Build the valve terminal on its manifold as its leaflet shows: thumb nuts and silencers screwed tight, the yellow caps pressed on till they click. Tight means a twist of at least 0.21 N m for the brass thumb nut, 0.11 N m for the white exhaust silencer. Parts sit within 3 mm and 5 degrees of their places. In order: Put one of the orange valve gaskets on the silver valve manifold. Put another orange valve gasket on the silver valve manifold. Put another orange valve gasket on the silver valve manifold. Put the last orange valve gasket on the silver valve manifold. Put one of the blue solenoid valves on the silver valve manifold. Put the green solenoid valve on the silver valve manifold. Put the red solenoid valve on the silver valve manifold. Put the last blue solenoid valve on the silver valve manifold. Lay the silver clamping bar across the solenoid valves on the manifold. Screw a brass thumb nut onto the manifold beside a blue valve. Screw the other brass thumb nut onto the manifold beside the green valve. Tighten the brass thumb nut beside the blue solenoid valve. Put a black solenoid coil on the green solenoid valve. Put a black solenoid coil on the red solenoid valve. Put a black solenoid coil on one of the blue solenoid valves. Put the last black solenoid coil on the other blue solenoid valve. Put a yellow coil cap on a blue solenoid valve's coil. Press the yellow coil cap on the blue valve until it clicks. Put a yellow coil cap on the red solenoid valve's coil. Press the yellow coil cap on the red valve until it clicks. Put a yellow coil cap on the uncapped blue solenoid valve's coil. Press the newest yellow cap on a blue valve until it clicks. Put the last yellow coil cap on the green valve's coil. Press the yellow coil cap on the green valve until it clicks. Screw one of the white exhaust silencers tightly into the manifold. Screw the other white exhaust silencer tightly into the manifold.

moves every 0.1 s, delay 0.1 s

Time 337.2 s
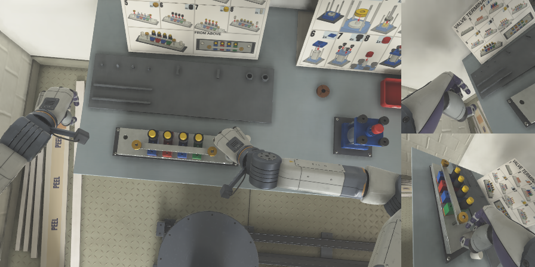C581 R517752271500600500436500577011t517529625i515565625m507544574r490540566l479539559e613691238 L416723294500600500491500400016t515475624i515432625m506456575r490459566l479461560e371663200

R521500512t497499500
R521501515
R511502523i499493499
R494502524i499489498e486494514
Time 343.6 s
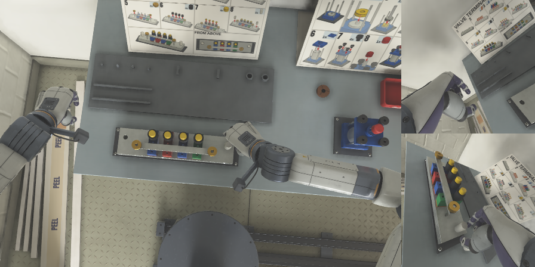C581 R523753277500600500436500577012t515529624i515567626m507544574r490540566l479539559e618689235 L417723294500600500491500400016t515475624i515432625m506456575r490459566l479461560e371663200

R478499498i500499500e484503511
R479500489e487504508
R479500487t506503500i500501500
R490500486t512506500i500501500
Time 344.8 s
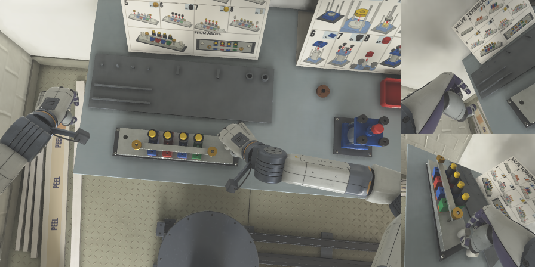C581 R519753275500600500436500577011t515528624i515565625m507544574r490540566l479539559e615690237 L416723294500600500491500400016t515475624i515432625m506456575r490459566l479461560e371663200

Rt500505500i500496500
hold
Rt500505500i500496500
Rt501507498i501494498
Rt502521493i503480493m500500498r500500498l500501498
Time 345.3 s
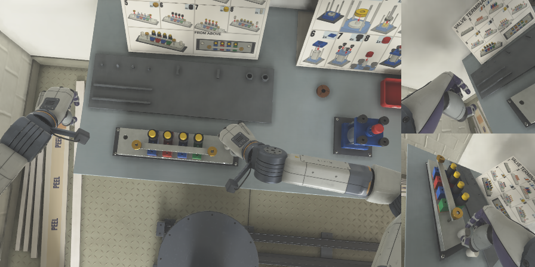C581 R519753275500600500436500577009t515530625i515564626m507544574r490540566l479539559e615690238 L417723294500600500491500400016t515475624i515432625m506456575r490459566l479461560e371663200

Rt504533485i506469485m500500497r500500497l501500497
R500500500500503500500t505536482i507466482m500500497l501501497
R500500501500510500500t504537482i507466482m500500497r500500497l501501498
R500500501500515500500t504536483m500500497r500500497l501500498
R500500501500517500500m500500497l500500498
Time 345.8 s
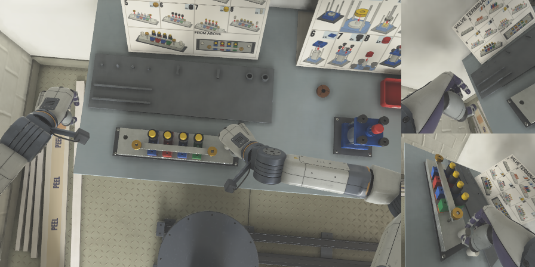C581 R519753275500600500440500580006t515532624i515562625m507544571r490540563l479540556e614691237 L417723294500600500491500400016t515475624i515432625m506456575r490459566l479461560e371663200

R500500501500517500500m500500497r500500497l500500498
R500500501500517500500e490508503
R500500501500517499500m500500497r500501497l500501498
R500500501500518499500
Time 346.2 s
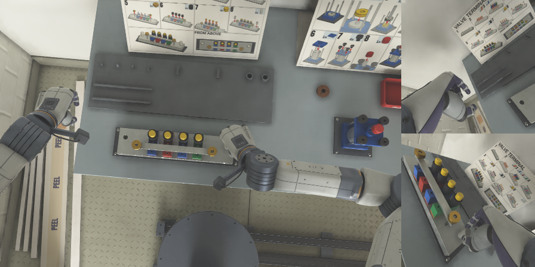C581 R519753275499600500459500591006t513532624i516562625m507544567r490540560l479540554e611695237 L417723294500600500491500400016t515475624i515432625m506456575r490459566l479461560e371663200

R500500501500518500500t508536483m500500497r499501498l500501498
R501500501500518500500t509533485i505470485r499501498
R501500501500517500500t511536483i506467483m500501498l500501499
R501500500500517499500r500501499
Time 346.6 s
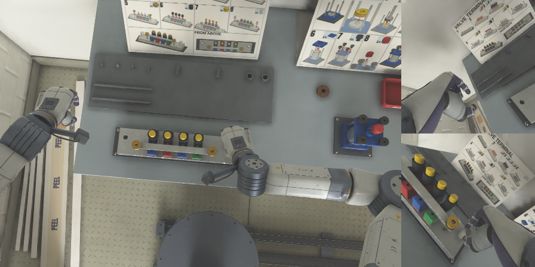C581 R519753275499600500482500598005t511532624i517561625m507544564r490541557l479541552e607699238 L416723294500600500491500400016t515475624i515432625m506456575r490459566l479461560e371663200

R501500500500515499500r500502499e487506504
R501500500500511499500t512536482
R501500500500508500500
R501500500500506500500
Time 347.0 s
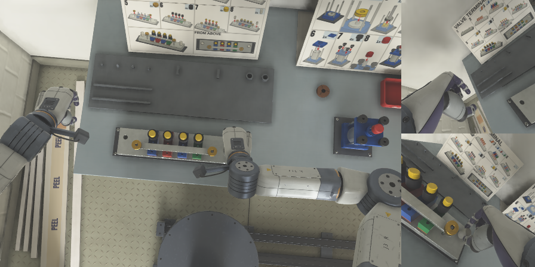C581 R519753275500600500501500600006t510532624i517561625m507545563r490543556l478542551e602702240 L416723294500600500491500400016t515475624i515432625m506456575r490459566l479461560e371663200

R501500500500506500500t514536482
R500500500500500500500
hold
hold
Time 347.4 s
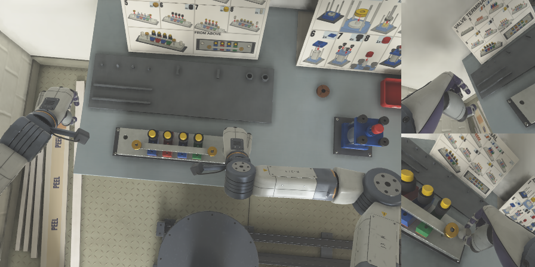C581 R519753275499600500507500600006t510532624i517561625m507545563r490543556l478542551e600703240 L416723294500600500491500400016t515475624i515432625m506456575r490459566l479461560e371663200

Rt515537482
hold
Rt514533486i504470486
Rt507516495i502486495
R500499500t500499500i500501500
R500499500t499497500i499502500
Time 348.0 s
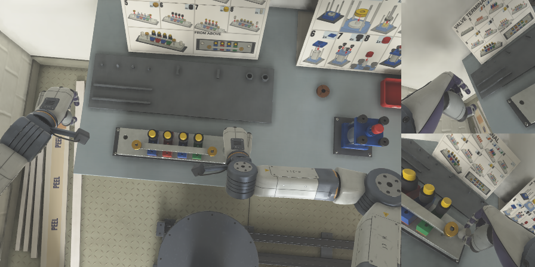C581 R519753275499600500505500600006t511532624i518562625m507545563r490543556l478542551e601703240 L417723294500600500491500400016t515475624i515432625m506456575r490459566l479461560e371663200

Rt500496500i499504500
hold
hold
Rt502498500i499500500m500499504r500498504l500498502
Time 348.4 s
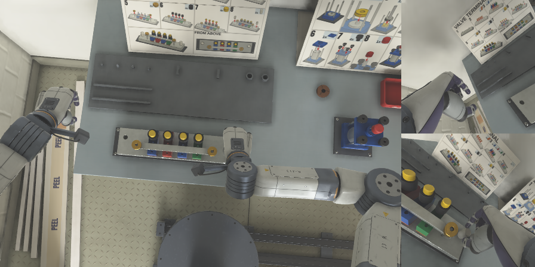C581 R519753275499600500505500600012t510528624i517566625m507545563r490543556l478542551e601703240 L417723294500600500491500400016t515475624i515432625m506456575r490459566l479461560e371663200

Rt503499500i499500500m500499506r500499503l501497503
Rt504499500i499500500r500498507l501498506
R500498500m499500506r500500504l500500504 L500498500t500502500i500497500
R500490500i499501500m499500505r500500504l500500503 L502491500
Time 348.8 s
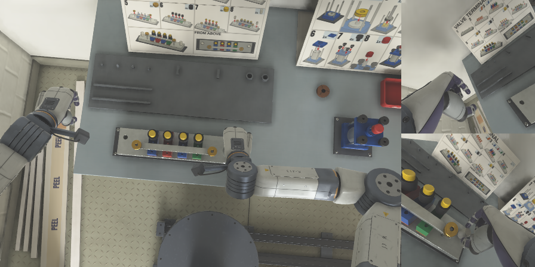C581 R519753275499600500505500600013t514527624i516566625m507544569r490541561l479539555e601703240 L417723294500600500491500400016t515475624i515432625m506456575r490459566l479461560e371663200

R502478500t501500500m499500505r500500502l500500502 L508484499
R509461498500499500500m500500502r500500502l501499502e510481505 L524482497
R519450497500498500500m500500502l500500502e520473503 L540486495
R533450494500496500500m500500501r500499501e534470494 L554495494
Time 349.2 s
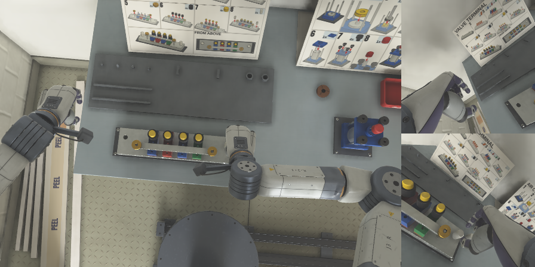C581 R521743275499600500504500600014t515526624i515567625m506544573r490541564l479539558e602699241 L422718293500600500491500400019t515477624i515429625m506456575r490459566l479461560e371663201

R546457493500495500500r500499501l500500501e546471482 L561504493
R556466491499494500500e555474468 L564510492
R560473490499494500500r500500501e559474457 L563512492
R562476489499494500500r500500501e558472448 L563512492
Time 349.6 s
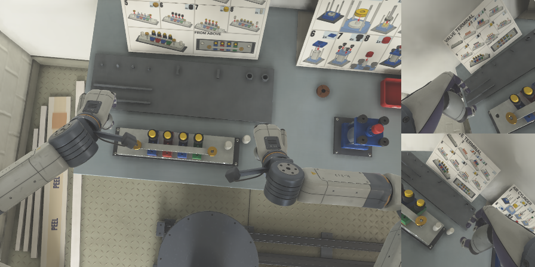C581 R538727272499600500498500600014t515526624i515567625m506543574r490540565l478539560e619688235 L445719291499600500491500400019t515477624i515429625m506456575r490459566l479461560e375663214

R562477489500494500500e554471441 L563512492
R562477489500494500500e548470435 L563512492
R563478489500494500500 L563512492
R563477489500494500500 L563512492
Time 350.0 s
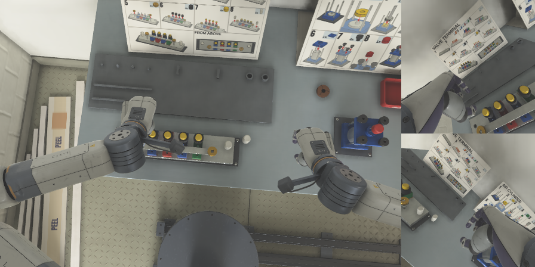C581 R562718268500600500490500599014t515526624i515567625m506543574r490540566l478539560e640678213 L469724288500600500491500400019t515477624i515429625m506456575r490459566l479461560e386666234

R561479489500494500500 L563512493e552510548
R557484490500494500500 L563512492e557510544
R550492492499495500500 L563512492e559510539
R535502494500496500500 L563512492e561514533
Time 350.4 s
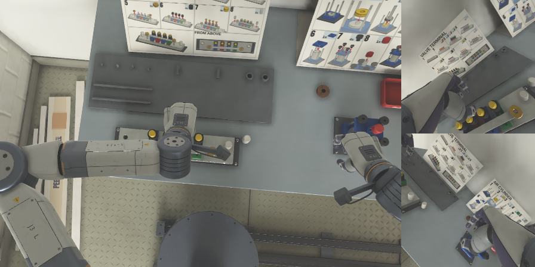C581 R585711264500600500482500598014t515526624i515567625m506543574r490540566l478539560e650667186 L493728285500600500491500400019t515477624i515429625m506456575r490459566l479461560e405670253

R518509497 L562512493e562513527
R506509499 L561513493e563515521
L558517493e560515515
L552524494e555517509
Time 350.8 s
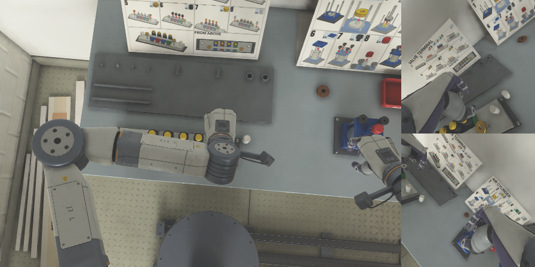C581 R592713263500600500479500598014t515526624i515567625m506543574r490540566l478539560e651664176 L517733282499600500491500400019t515477624i515429625m506456575r490459566l479461560e429675264

L543531494
L530538496
L518539498
L508535499
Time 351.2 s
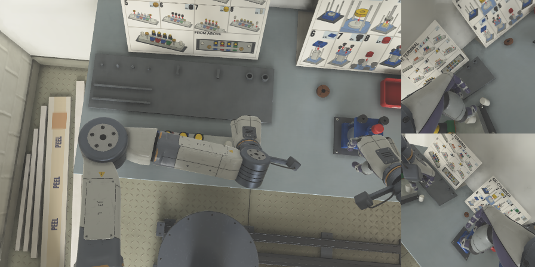C581 R592713263500600500479500598014t515526624i515567625m506543574r490540566l478539560e651664176 L532745281499600500491500400019t515477624i515429625m506456575r490459566l479461560e447682266

L502524499
L500512500
Le500500500
L500500500
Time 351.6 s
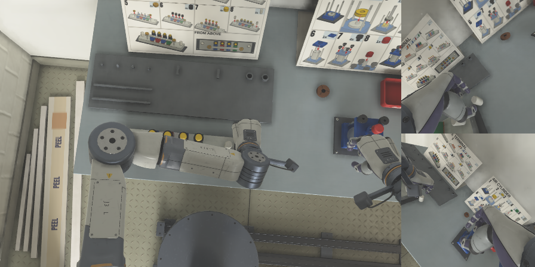C581 R592713263500600500479500598014t515526624i515567625m506543574r490540566l478539560e651664176 L534754280499600500491500400019t515477624i515429625m506456575r490459566l479461560e450689265

hold
hold
hold
L500507500
L500513500
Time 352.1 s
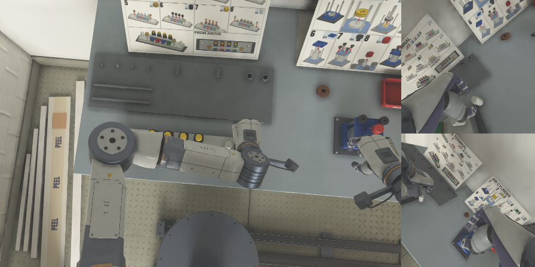C581 R592713263500600500479500598014t515526624i515567625m506543574r490540566l478539560e651664176 L534754280500600500491500400019t515477624i515429625m506456575r490459566l479461560e450688265

L500517499
L500514500t500495500i499505500
L500509500t500489500i500511500
L500504500i500512500
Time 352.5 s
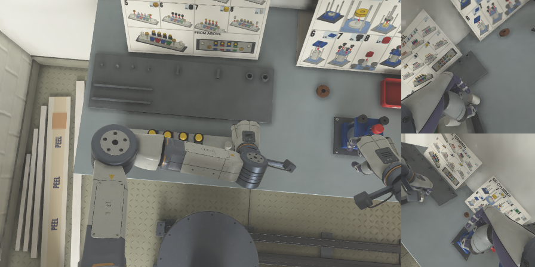C581 R592713263500600500479500598014t515526624i515567625m506543574r490540566l478539560e651664176 L534759280499600500491500400016t515475624i515431625m506456575r490459566l479461560e450691264

Lt500498500i500502499
L500501500t501497499i501505498m500500499r500500499l500500499
Lt501492497i501509496m500500497r500500497l501500497
Lt502488497i502511497
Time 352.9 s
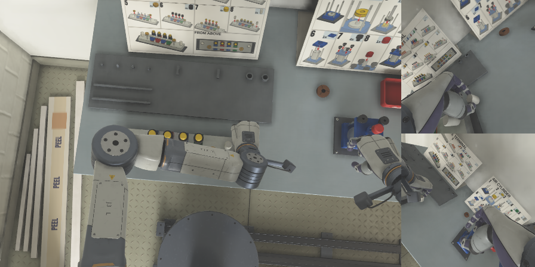C581 R592713263500600500479500598014t515526624i515567625m506543574r490540566l478539560e651664176 L534760280500600500491500400009t515470624i515437625m506456574r490459566l479461559e450692263

Lt501489497m500500497r500500497l501499497
Lt501489497i502511497m500500497r500500497l501500497
Lm500500497r500500497
Lm500500497r500500497l500500498
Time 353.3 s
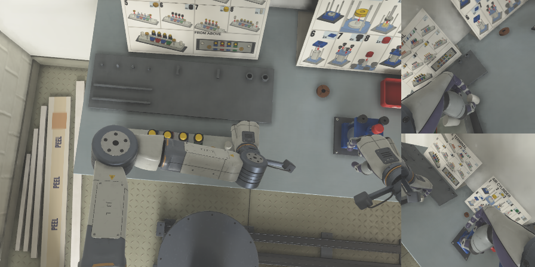C581 R592713263500600500479500598014t515526624i515567625m506543574r490540566l478539560e651664176 L534760280500600500491500400008t515469624i516438625m506456570r490460562l479461555e450692263

Lm500500497r500500497l500500498
L500495500e501494502
L500488500m500500497r500499497l500499498
L501473500
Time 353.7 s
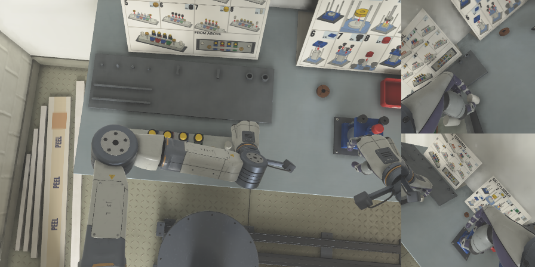C581 R592713263500600500479500598014t515526624i515567625m506543574r490540566l478539560e651664176 L534759280500600500491500400008t515469624i516438625m506456567r491460559l479461553e450691264

L500457500m500500497
L499443501e496471508
L496437500m500499498r499499499l500499499e494466508
L486440500e485466506
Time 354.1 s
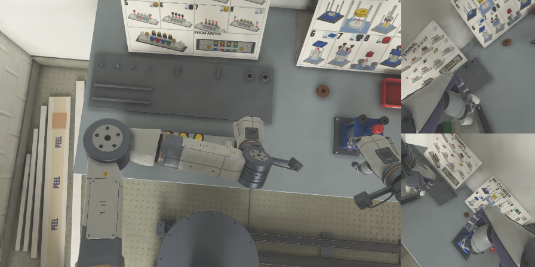C581 R592713263500600500479500598014t515526624i515567625m506543574r490540566l478539560e651664176 L533742280500600500491500400008t515469624i516438625m506456564r491459557l479460552e449684266

L471448501e469470502
L455464502e453479496
L443481502499500500500e441487489
L436495502e434493482
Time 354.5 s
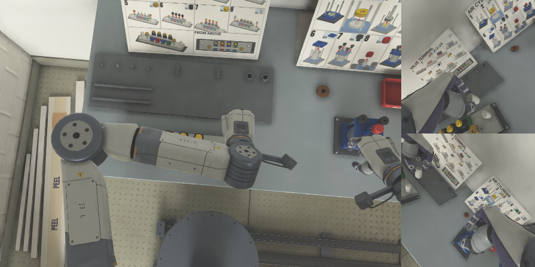C581 R592713263500600500479500598014t515526624i515567625m506543574r490540566l478539560e651664176 L521724281500600500491500400008t515469624i516438625m506455563r490458556l478459551e439673267

L434502502e432494476
L434503502499500500500
L435503501
L435503501
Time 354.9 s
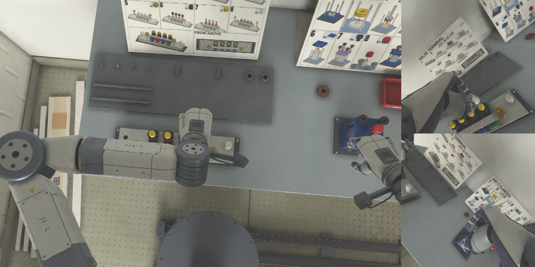C581 R592713263500600500479500598014t515526624i515567625m506543574r490540566l478539560e651665176 L496724281500600499491499400008t515469624i516438625m506455563r490458556l478459551e413670258

L434504501e440495450
L434504502499500500500e446491446
L435504502e451491442
L436506502e457492440
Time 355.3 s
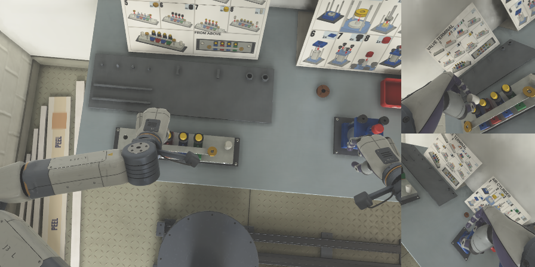C581 R592713263500600500479500598014t515526624i515567625m506543574r490540566l478539560e651664176 L471726282500600498491498400008t515469624i516438625m506455563r490458556l478459551e390668239

L438509501
L444518502
L455529501
L469538501
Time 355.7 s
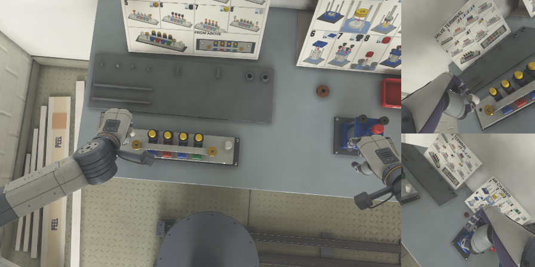C581 R592713263500600500479500598014t515526624i515567625m506543574r490540566l478539560e651664176 L448730282500600498491498400008t515469624i516438625m506455563r490458556l478459551e376666217

L482542501
L492540501
L498532500
L500521500500499500500
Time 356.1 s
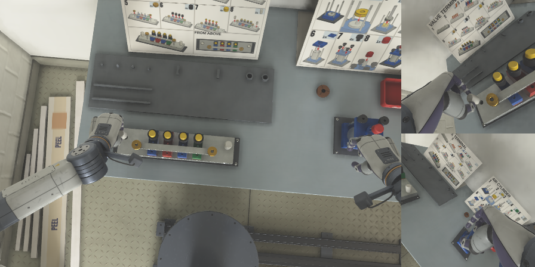C581 R592713263500600500479500598014t515526624i515567625m506543574r490540566l478539560e651664176 L442746282500600498490498400008t515469624i516438625m506455563r490458556l478459551e374669212

hold
L500502500
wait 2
L500500500
Lt502489497i501510497r500499499l500499500
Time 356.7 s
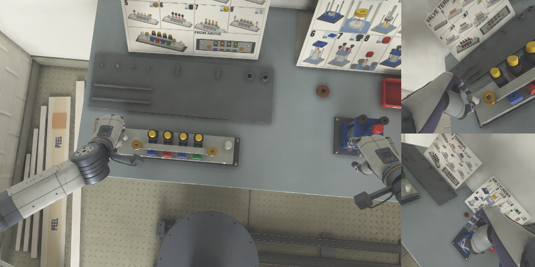C581 R592713263500600500479500598014t515526624i515567625m506543574r490540566l478539560e651664176 L441749282500600498491498400008t515469624i516438625m506455563r490458556l478459551e375671214

hold
hold
L500501500
L500503500
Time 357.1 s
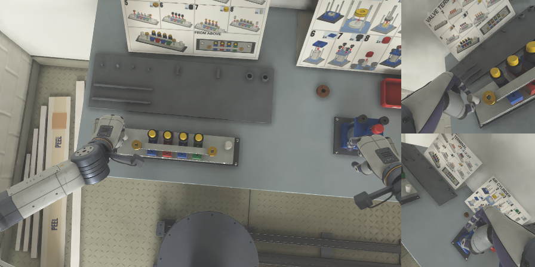C581 R592713263500600500479500598014t515526624i515567625m506543574r490540566l478539560e651664176 L441749282500600498491498400008t516469624i515438625m506455563r490457556l478458551e375671214

L500504500
L500505500
L499506500
L499506500
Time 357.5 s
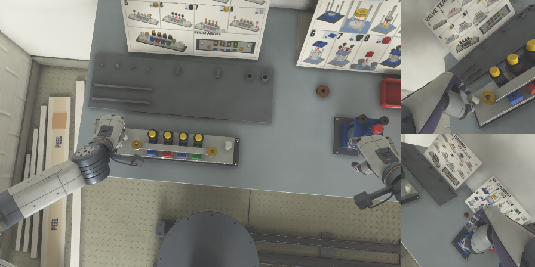C581 R592713263500600500479500598014t515526624i515567625m506543574r490540566l478539560e651664176 L441751282500600498491498400008t516469624i515438625m506455563r490457556l478458551e375671214

L500504500
L500502500
L500500500
hold
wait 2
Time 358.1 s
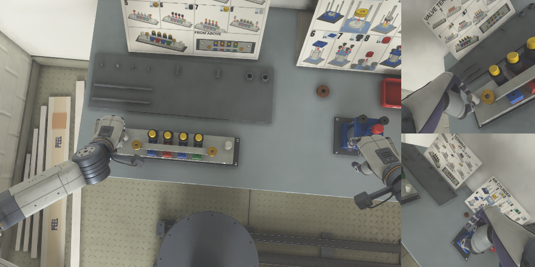C581 R592713263500600500479500598014t515526624i515567625m506543574r490540566l478539560e651664176 L441752282500600498491498400008t516469624i515438625m506455563r490457556l478458551e375672214

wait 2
L500500500t500491497i501509497
L500499500t500496499i500504499
Lt500501500i500499500
L499499500
L494500500501501500500
L489501500502501500500
L487502494502500500500
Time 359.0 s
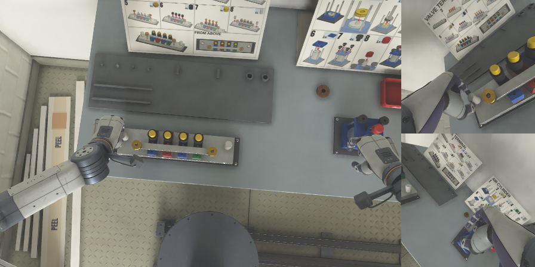C581 R592713263500600500479500598014t515526624i515567625m506543574r490540566l478539560e651664176 L440752282500600499491499400010t516470624i515436625m506455563r490457556l478458551e375671214

L491501489i500499500m500500502r500501502l500501501
L503500490t500501500m500501506r500502506l501502505
L516500494m500501504r500501505l500501503
L522500495m500501507r500501503l501502505
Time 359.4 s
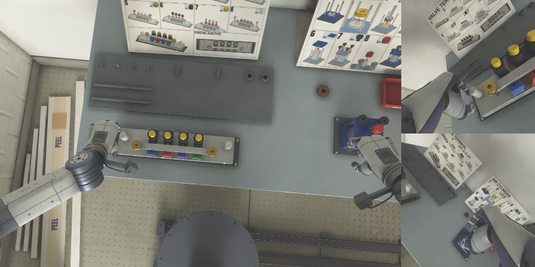C581 R592713263500600500479500598014t515526624i515567625m506543574r490540566l478539560e651664176 L438752279500600500491500400010t516470624i515434625m506456567r490459559l478460554e374670209

L526500495r500500502l501501504
L522501507i501508499m500501504r500500502l501501503
L514500521i502512499m500500502r500500502l500500502
L496499523r500500502l500500501
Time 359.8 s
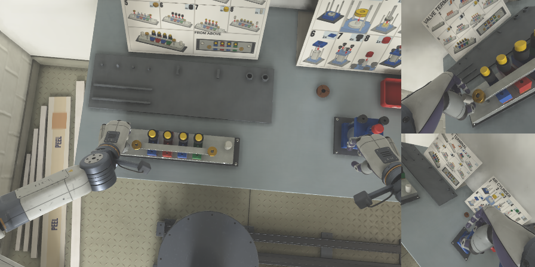C581 R592713263500600500479500598014t515526624i515567625m506543574r490540566l478539560e651664176 L446752281500600500491500400011t516471624i515433625m507457572r490459563l479461558e376673215

L484500513t500501501i500501500m500500502r500500502l500500501
L476501507i499499500r500500502
L475501505t494499500
L478501492i500499500
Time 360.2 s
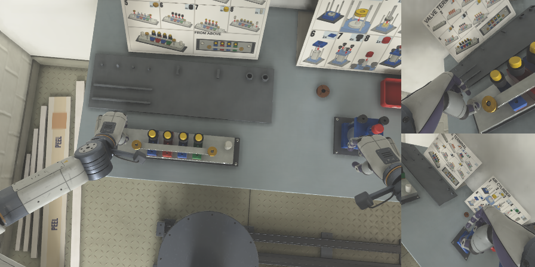C581 R592713263500600500479500598014t515526624i515567625m506543574r490540566l478539560e651664176 L442752285501600499491500400016t525477625i515436625m507457574r490459565l478461559e376673216

L486501479t490491498
L503501478t496494499
L516500487t500499500
L524500493r500501501l501500501
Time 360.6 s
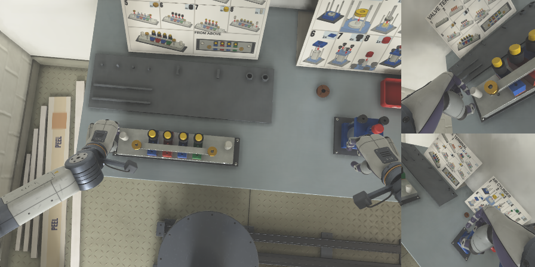C581 R592713263500600500479500598014t515526624i515567625m506543574r490540566l478539560e651664176 L438752279500600500491500400011t513471624i515434625m507457574r490459565l478461559e374671209

L526500495e507505517
L522501507i501508499e509505521
L512500522i502512498e509502522
L496499523
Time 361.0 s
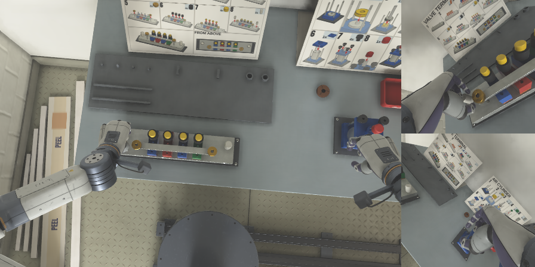C581 R592713263500600500479500598014t515526624i515567625m506543574r490540566l478539560e651664176 L446752281500600500491500400012t515472624i515433626m507457574r490460566l479461560e376673215

L484500513i500501500
L476501506i500498501
L475501505
L477501493t491495499i500499500
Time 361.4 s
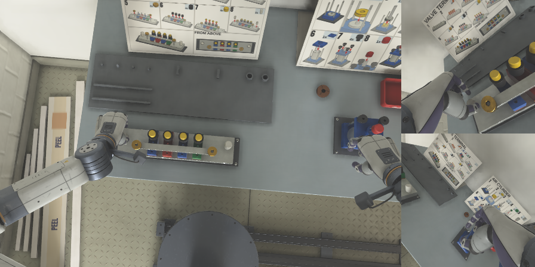C581 R592713263500600500479500598014t515526624i515567625m506543574r490540566l478539560e651664176 L442752285501600500490500400017t524478625i515435626m507457574r490460566l479461560e376672216

L485502480t490490499
L503502478t495493499
L516500486t499499500
L524499493t501501500
